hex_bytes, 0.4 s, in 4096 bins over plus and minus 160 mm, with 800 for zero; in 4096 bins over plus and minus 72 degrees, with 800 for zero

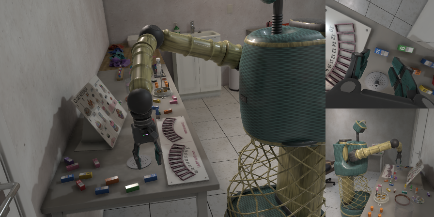R -106 572 913, 1 100 -1, -97 1 -24, 61. Base. Camera 1449, -4 38 92, 100 9 0

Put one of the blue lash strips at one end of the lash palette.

7F68138E77F37FB80F758800800800
